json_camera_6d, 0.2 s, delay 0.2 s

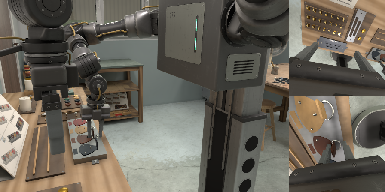R -199 154 947, -8 96 26, 93 -2 36, 33. L -156 60 411, -1 96 29, -39 -27 88, 110. Base. Camera 450, 1 -96 -29
{"right": {"position": [-0.199, 0.154, 0.947], "rotation": [-0.354, -0.270, 0.895, 0.932, -0.024, 0.361], "gripper": 0.033}, "left": {"position": [-0.156, 0.060, 0.411], "rotation": [-0.920, 0.109, -0.375, -0.391, -0.270, 0.880], "gripper": 0.110}, "base": [0.000, 0.000, 0.000]}

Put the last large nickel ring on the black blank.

{"right": {"position": [-0.199, 0.121, 0.937], "rotation": [-0.354, -0.270, 0.895, 0.932, -0.024, 0.361], "gripper": 0.033}, "left": {"position": [-0.156, 0.060, 0.411], "rotation": [-0.920, 0.109, -0.375, -0.391, -0.270, 0.880], "gripper": 0.110}, "base": [0.000, 0.000, 0.000]}
